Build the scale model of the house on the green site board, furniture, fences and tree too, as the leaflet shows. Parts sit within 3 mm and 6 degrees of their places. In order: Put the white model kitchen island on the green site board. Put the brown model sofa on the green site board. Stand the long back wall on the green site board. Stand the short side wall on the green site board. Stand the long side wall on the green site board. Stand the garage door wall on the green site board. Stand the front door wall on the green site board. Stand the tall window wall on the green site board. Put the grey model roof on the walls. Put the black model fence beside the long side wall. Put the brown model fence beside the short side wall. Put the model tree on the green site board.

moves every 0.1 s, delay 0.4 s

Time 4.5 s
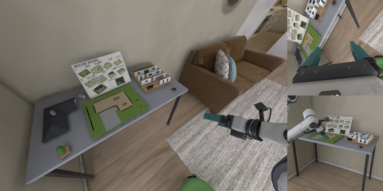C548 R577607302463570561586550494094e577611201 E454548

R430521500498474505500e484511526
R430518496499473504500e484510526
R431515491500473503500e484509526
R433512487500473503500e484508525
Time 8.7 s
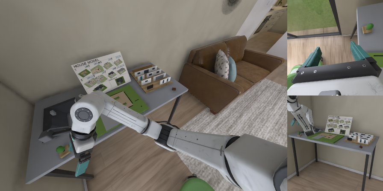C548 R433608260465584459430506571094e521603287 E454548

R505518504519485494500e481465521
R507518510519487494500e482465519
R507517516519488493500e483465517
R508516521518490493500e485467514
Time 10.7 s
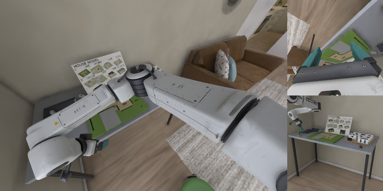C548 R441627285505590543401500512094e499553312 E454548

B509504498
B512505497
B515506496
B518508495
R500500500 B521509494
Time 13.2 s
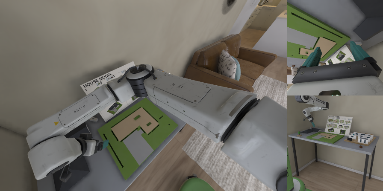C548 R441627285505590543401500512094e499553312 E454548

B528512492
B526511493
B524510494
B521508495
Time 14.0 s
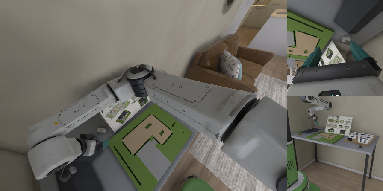C548 R441627285505590543401500512094e499553312 E454548

B505502499
hold
hold
hold
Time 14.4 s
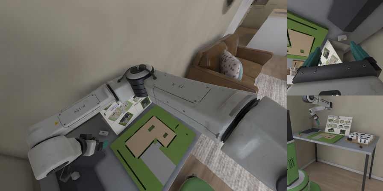C548 R441627285505590543401500512094e499553312 E454548

hold
E508510
E527534
E550561
E562577
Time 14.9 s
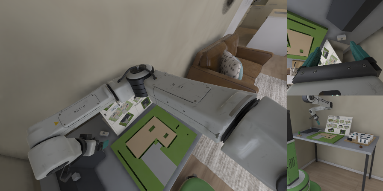C548 R441627285505590543401500512094e499553312 E454548

E558571
E538546
hold
hold
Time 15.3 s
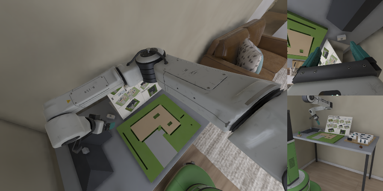C560 R452622297512590541404500528094e513548314 E464559

hold
hold
hold
hold
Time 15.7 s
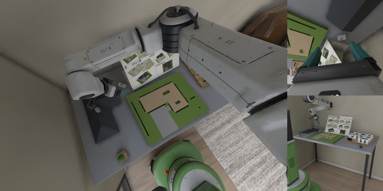C569 R461619305517590539409500540094e524545314 E471569

R501518511500500500472
R501534521500501500500
R501531519
R500518511
R500508505
hold
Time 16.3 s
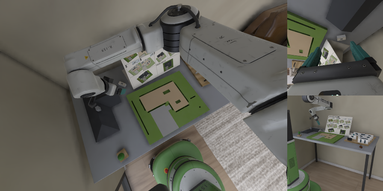C569 R462624309518590539409500541094e525548314 E471569

hold
hold
hold
hold
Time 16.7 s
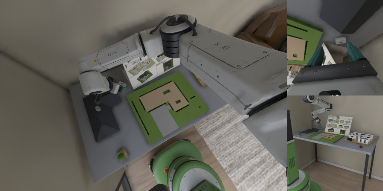C569 R462631313518590539409500541067e525550313 E471569

hold
R495505508500501500500
R490510516
R491515519500501500500
R497517518
R503520516
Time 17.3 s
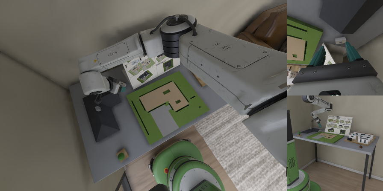C569 R461632314518590539409500542066e525550313 E471569

R506521515
R507521515501500500500e505513497
R507520515
R505516511
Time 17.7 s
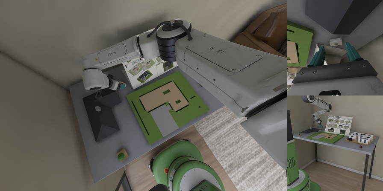C569 R459639322519590539410500543066e523553311 E471569

R504510508
R502505503
hold
hold
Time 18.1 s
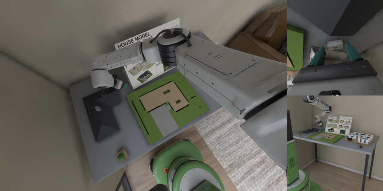C569 R462648328519590540410500543066e525557310 E471569

R500499500500500500460
R500499500500500500460
R500499500500500500460
hold
R500500500500500500460
R500500500500500500460
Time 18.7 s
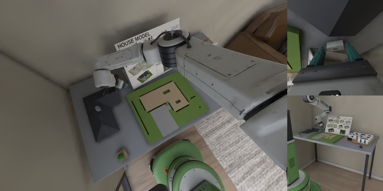C569 R463649329519590540410500543066e525558310 E471569

R500500500500500500490
R500500500500500500490
R500500500500500500490
hold
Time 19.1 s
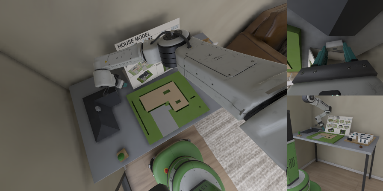C569 R463649329519590540410500543049e525558310 E471569

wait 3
R500486500
R500471500
R500460500
R500457500
R500454500
R501454500e508477509
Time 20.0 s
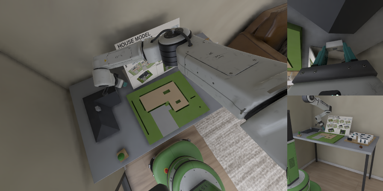C569 R463643329519590540410500543049e526554312 E471569

R503454499e508478508
R507457497500498500500e513477509
R520469492500494500500e524481510
R534484486500490500500e536488510
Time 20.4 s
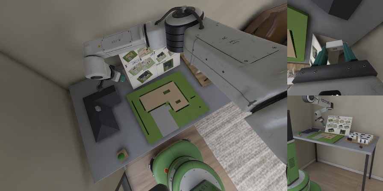C569 R463624329518590540410500543049e529544316 E471569

R543500483500488499500
R545511481500487499500
R545516481499487500500
R545517481499487500500
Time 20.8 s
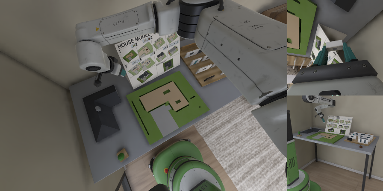C569 R471611325515590541406499535049e540536320 E471569

R545517483500486500500e543501498
R545517485500485500500e546500496
R546518488500485500500
R547519491500484499500
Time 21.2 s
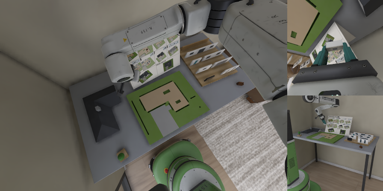C569 R490617317507590543401500516049e558536321 E471569

R547520495500483499500
R546521499499483500500
R546521502499482500500
R545522503500482500500e546490480
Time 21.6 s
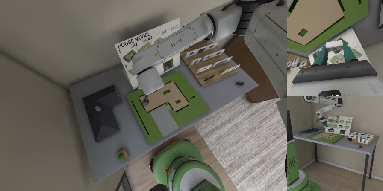C569 R510625311497590544400500493049e578534319 E471569

R540524503500484500500e550503474
R533524503500487500500e544512472
R519520502500492500500e529515479
R507514500e513516488
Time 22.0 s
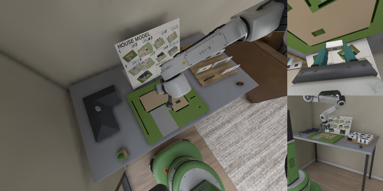C569 R529634311485590541406500466049e597528312 E471569

R500507500e504511495
Re500504499
hold
hold
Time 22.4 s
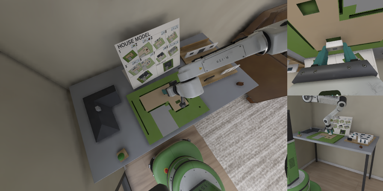C569 R539643312480590539411500455049e610534303 E471569

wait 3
R501501500e503503497
R502502500500501500500e508507493
R502503500e508509492
R500504500e507511492
R500505500e506510493
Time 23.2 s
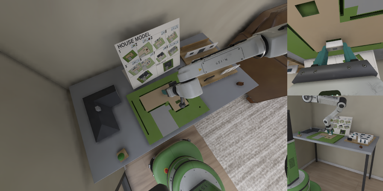C569 R538643312480590539411500455049e611535302 E471569

R500505500e506510493
R500504500e506510492
R500503500e506509492
hold
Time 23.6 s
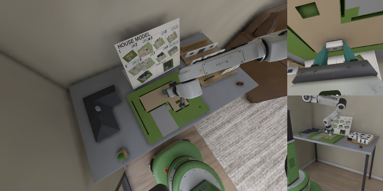C569 R539645312481590539410500456049e614539299 E471569

hold
R500501500500500500512e504504496
Re505506494
hold
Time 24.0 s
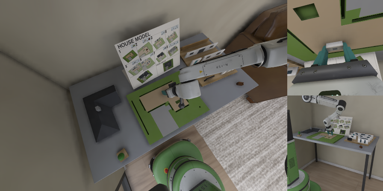C569 R539647312481590539410500456049e616543296 E471569

hold
hold
R500499500
hold
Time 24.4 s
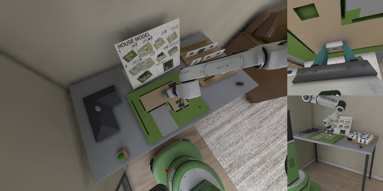C569 R539646312481590539410500456049e617544294 E471569

hold
hold
hold
R500491500e507501493
R501479500500501501489e514497487
